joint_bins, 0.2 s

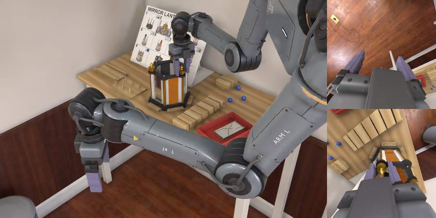R joints 8 6 66 85 -53 -96 -131, 291 -587 177, 0 -1 -100, 88 48 0, 37. L joints 16 -6 -21 85 1 -103 21, 496 63 246, 0 0 -100, 0 -100 0, 94. Torso joints 656. Base. Camera 282 712 917, 6 -81 -58, -100 -5 -3

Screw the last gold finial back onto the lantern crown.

128 128 128 128 124 128 123 0 128 128 128 128 128 128 128 255 128 128 128 128
